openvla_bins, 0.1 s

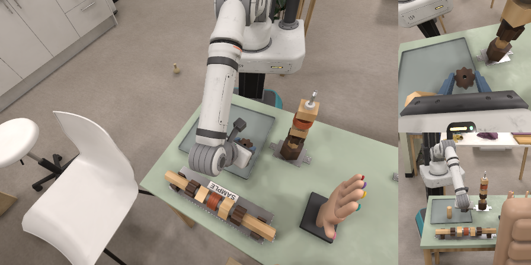R 143 40 665, 55 -8 83, 75 48 -46, 47. Camera 656, -14 -56 -82

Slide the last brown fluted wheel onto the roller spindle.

129 118 114 131 139 144 87
